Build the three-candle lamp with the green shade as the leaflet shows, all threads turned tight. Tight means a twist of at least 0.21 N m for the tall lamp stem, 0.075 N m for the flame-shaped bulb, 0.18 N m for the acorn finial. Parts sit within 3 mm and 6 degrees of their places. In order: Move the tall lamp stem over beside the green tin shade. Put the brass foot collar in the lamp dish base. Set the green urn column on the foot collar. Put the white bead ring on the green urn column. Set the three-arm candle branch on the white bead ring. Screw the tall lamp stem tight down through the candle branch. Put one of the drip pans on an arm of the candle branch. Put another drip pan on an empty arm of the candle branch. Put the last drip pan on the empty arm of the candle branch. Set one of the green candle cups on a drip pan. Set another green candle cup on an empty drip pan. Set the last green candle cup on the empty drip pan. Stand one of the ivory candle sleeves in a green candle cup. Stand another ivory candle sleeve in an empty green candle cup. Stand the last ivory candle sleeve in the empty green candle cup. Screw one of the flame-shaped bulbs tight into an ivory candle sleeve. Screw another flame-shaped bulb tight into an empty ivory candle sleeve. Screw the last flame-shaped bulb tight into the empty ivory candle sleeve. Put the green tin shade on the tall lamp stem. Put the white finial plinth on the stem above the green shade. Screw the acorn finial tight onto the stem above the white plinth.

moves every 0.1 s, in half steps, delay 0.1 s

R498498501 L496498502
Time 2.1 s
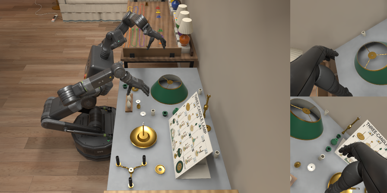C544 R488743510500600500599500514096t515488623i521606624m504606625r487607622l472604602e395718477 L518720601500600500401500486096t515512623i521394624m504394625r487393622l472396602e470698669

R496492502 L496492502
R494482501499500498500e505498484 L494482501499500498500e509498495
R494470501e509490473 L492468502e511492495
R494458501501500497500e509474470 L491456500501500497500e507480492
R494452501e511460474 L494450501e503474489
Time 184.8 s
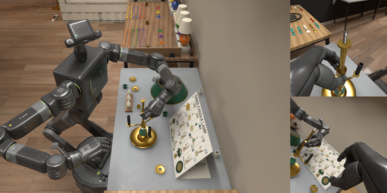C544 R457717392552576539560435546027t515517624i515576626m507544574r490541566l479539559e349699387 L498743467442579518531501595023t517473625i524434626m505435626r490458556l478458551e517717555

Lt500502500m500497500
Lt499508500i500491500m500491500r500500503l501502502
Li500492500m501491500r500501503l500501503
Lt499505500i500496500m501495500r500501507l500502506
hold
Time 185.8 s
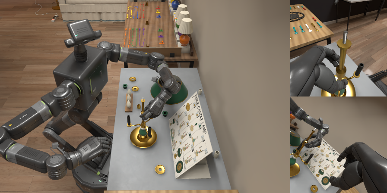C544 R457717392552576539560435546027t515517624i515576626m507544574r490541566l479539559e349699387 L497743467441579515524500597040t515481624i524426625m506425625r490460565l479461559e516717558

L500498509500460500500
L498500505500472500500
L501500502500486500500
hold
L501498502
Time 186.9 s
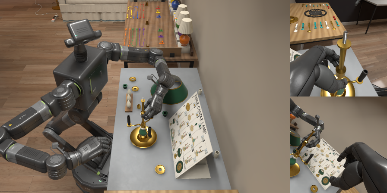C544 R457717392552576539560435546027t515517624i515576626m507544574r490541566l479539559e349699387 L497743468439579498496500600035t516478624i524429625m506428625r490460566l478461559e515717569

L501498502500502500500t500495500i500505500m500505500
L499500503t500495498i499502499m500502498r500500499l501500499e502494499
Lt502483494i498507497m499507496r500500497l501500497
Lt503472489i498513495m499512494
L501498502500504500500t503475490r500500497
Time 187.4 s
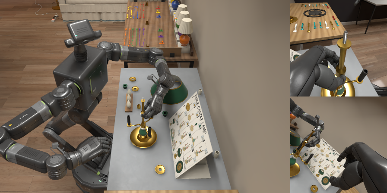C544 R457717392552576539560435546027t515517624i515576626m507544574r490541566l479539559e349699387 L497743468439579498497500600022t515470624i523433625m506433625r490460564l479461558e516716569

L501498502500512500500t503474489i498516495m500515494r500500497l501500498
L500498500500520500500t503474490m500515495l501499498
L500498500500524500500r500500497l500499498
L500498500500528500500m499514495l500500498
L500498500500530500500t501473489r500499497l500500498
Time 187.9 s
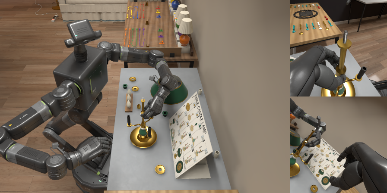C544 R457717391552576539560435546027t515517624i515576626m507544574r490541566l479539559e349699387 L498744468439579507511500599020t517470624i523434625m506435624r490460560l479460554e516717565

L498496501501528502500
L499496503501522502500t499472489m500512496r500499498l500499498
L500498504500492500500
L500498504499484498500
Lt498471488i499514496m501511496r500499499l500499499
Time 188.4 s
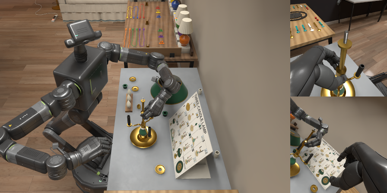C544 R457717391552576540560435546027t515517624i515576626m507544574r490541566l479539559e349699387 L498743468440579512521500598020t517471624i523435625m505435624r490459557l478459552e516718559

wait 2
Lt499484495i499508498m500507498
Lt500498500i500501500m499501500
Lt500501500i500499500m499499500
Lt500501500i500498500m500498500
Lt500501500i499498500m500498500r500501500
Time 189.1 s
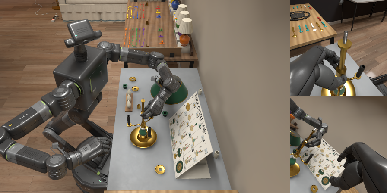C544 R457717392552576539560435546027t515517624i515576626m507544574r490541566l479539559e349699387 L498743468440579512520500598023t517472625i524433625m505434625r490458556l478458551e516718560

Lt500502500i499498500m500497500
Lt499509500i500493500m500492500r500501502l501502502
Lt498508500m501492500r500501506l500501503
Li501496500m501496500r500500505l500502506
Lr500500503l500500504
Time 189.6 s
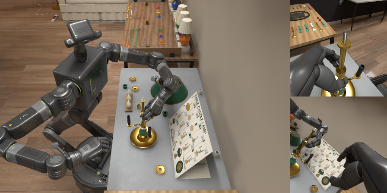C544 R457717392552576539560435546027t515517624i515576626m507544574r490541566l479539559e349699387 L498743468440579512520500598039t516480624i523426625m506425625r491460560l478460553e516718560

L501498502500498500500r500500502l500500502
L499498503500496500500r500500502l500500502
L500498504500488500500
L501500506500478500500r500500502
L501500506500472500500r500500502l501500501
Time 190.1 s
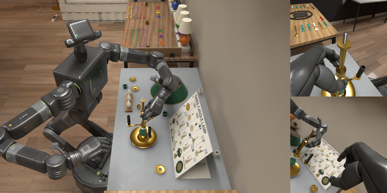C544 R457717392552576539560435546027t515517624i515576626m507544574r490541566l479539559e349699387 L498743468439579509514500599040t515481624i524426625m506426625r490459564l478460558e516718562

L500498504501472502500
L500498504501480502500r500500502l501500501
L499498503500490500500l500501501
L499500503500496500500
hold
